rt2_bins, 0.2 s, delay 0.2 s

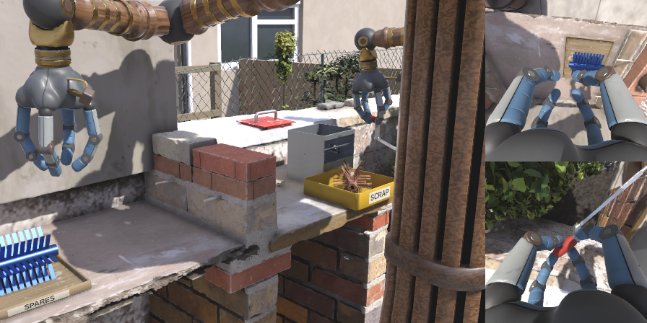R 682 -479 158, -4 -16 -99, 36 92 -16, 16, tips 0 -20 178, 39 0 178, 0 16 179, -37 0 178. L 288 689 244, 10 1 -100, -87 48 -8, 40, tips 0 30 179, 30 0 179, 0 -30 179, -30 0 179. Base. Camera -693 857 488, 84 -48 -25, -50 -87 -1

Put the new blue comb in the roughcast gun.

0 128 128 128 128 128 128 253 128 128 128 128 128 128 128 128 128 128 128 128 122 150 115 132 115 123 202 128 128 128 128 128 128 128 128 128 128 128 128 128 128 128
